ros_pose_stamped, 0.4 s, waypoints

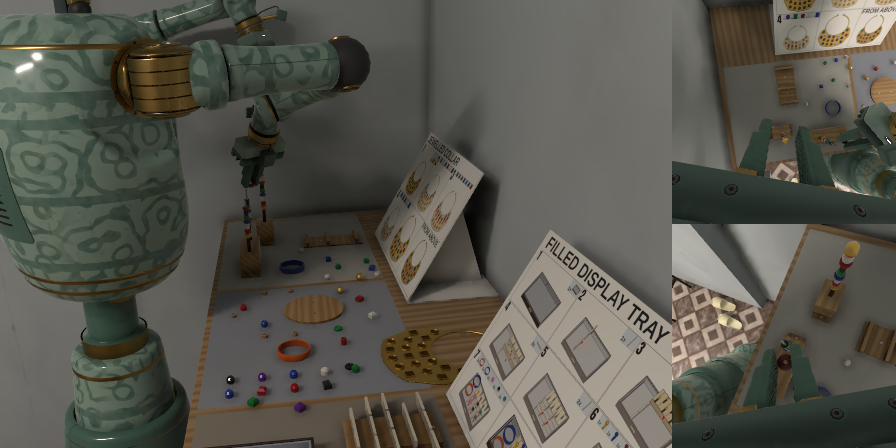R 397 43 202, 4 50 -87, 99 -10 -1, 15. L 557 124 408, 19 -34 -92, -86 -50 0, 26. Base. Camera -505 -1140 591, 67 67 -32, 70 -71 -4
right_pose: {position: {x: 0.3973, y: 0.0431, z: 0.2022}, orientation: {x: -0.717, y: -0.646, z: -0.190, w: 0.177}}
right_gripper: {position: 0.0155}
left_pose: {position: {x: 0.5569, y: 0.1238, z: 0.4081}, orientation: {x: 0.850, y: -0.488, z: 0.171, w: 0.100}}
left_gripper: {position: 0.0264}
base: {forward: 0.0000, left: 0.0000, turn_left: 0.000}

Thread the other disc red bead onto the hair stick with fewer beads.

right_pose: {position: {x: 0.3986, y: 0.0644, z: 0.1978}, orientation: {x: -0.718, y: -0.646, z: -0.190, w: 0.177}}
right_gripper: {position: 0.0131}
left_pose: {position: {x: 0.5570, y: 0.1241, z: 0.4080}, orientation: {x: 0.850, y: -0.488, z: 0.171, w: 0.100}}
